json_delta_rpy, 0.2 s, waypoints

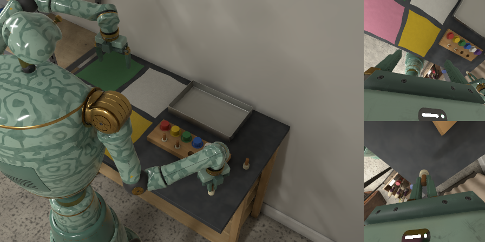R 178 -533 98, 0 1 -100, 73 -69 -1, 12. L 409 -39 389, 0 0 -100, 0 -100 0, 110. Base. Camera -640 -722 1413, 62 24 -75, 36 -93 0

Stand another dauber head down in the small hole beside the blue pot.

{"right": {"position": {"x": 50.8, "y": 44.0, "z": 0.4}, "rotation": {"roll": 0.1, "pitch": 0.1, "yaw": -7.8}, "grip": 0.06}, "left": {"position": {"x": 0.0, "y": 0.2, "z": 0.2}}, "base": {"forward": -0.2, "left": 0.0, "turn_left": 0.0}}
